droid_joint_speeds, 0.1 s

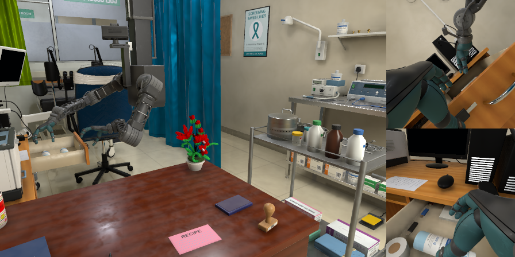R joints 51 47 -68 96 -131 34 -118, 614 -114 117, 5 55 -84, 100 3 8, 74, tips 15 2 125, 21 91 126, 4 91 125, -12 92 122. L joints 37 26 -100 122 -47 -92 83, 377 -27 106, 68 -2 -73, -71 22 -67, 74, tips 15 -2 125, 21 -91 126, 4 -91 125, -12 -92 122. Torso joints 209. Base. Camera 656 1712 618, -50 -82 -26, -85 52 0

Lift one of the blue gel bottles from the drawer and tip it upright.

[-0.13, -0.02, 0.02, -0.12, -0.03, -0.27, 0.01, 0.23, 0.000, 0.000, 0.000, 0.000, 0.000, 0.000, 0.000, 0.000, 0.000, 0.000, 0.000, 0.000, -0.15, -0.08, -0.32, -0.36, -0.69, -0.04, 0.31, 0.23, 0.000, 0.000, 0.000, 0.000, 0.000, 0.000, 0.000, 0.000, 0.000, 0.000, 0.000, 0.000, 0.000, 0.000, 0.000, 0.00]
